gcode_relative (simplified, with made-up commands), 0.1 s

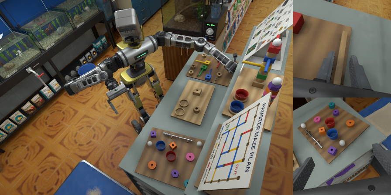R 434 -320 246, 77 0 -64, 0 -100 0, 110. L 498 568 39, -36 70 -62, 89 46 0, 28. Base. Camera 1071 -462 1010, -60 27 -75, 55 82 -16

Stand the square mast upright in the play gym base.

T2 G91 G1 X-2.0 Y3.2 Z-5.5
